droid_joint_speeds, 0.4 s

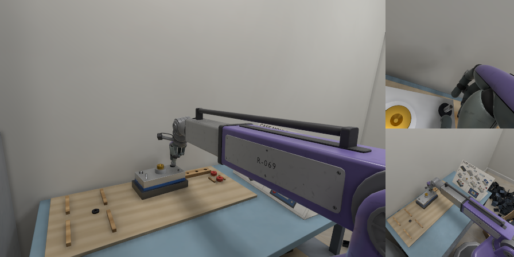R joints -10 86 199 -8 -49 20, 833 139 99, 2 7 -100, 100 -9 1, 15, tips 17 24 104, 17 72 106, 7 36 85, -9 31 76, -18 32 66. Torso joints 709. Base. Camera -63 308 473, 94 -27 -23, -27 -96 4

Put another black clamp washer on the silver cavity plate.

[-0.27, 0.08, -0.053, -0.21, -0.14, 0.31, 0.83, 0.000, 0.000, 0.000, 0.000, 0.000, 0.000, 0.000, 0.000, 0.000, 0.000, 0.000, 0.004, 0.000, 0.001, 0.007, 0.000, 0.000, 0.000, 0.000]
